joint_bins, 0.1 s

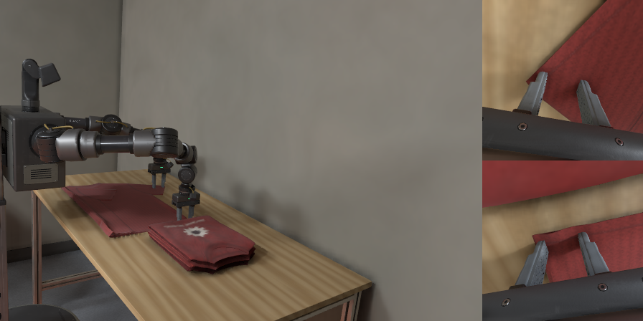R joints 100 38 -119 87 -68 9 49, 568 -348 15, 1 0 -100, -100 1 -1, 42. L joints 92 -8 -143 26 -61 47 -134, 700 151 15, 1 0 -100, -100 1 -1, 42. Torso joints 655. Base. Camera -320 -1766 665, 62 75 -22, 78 -61 10

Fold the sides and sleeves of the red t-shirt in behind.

128 128 128 128 128 128 128 98 128 128 128 128 128 128 128 97 128 128 128 128
